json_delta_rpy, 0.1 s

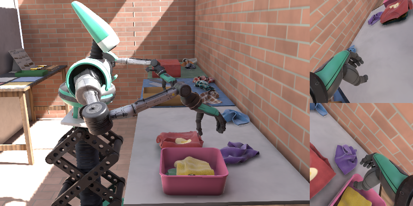R 565 -379 157, 10 2 -100, 97 24 10, 62, tips 15 8 124, 21 85 125, 4 85 125, -13 86 122, -27 88 109. L 439 326 140, 10 -9 -99, -73 67 -14, 40, tips 15 -19 124, 21 -75 125, 4 -74 125, -13 -74 122, -28 -77 109. Base. Camera 348 -1543 600, 0 96 -27, 100 0 -2

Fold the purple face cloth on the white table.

{"right": {"position": {"x": 9.6, "y": 6.4, "z": -6.3}, "rotation": {"roll": 0.0, "pitch": 0.4, "yaw": 1.1}, "grip": 0.65}}
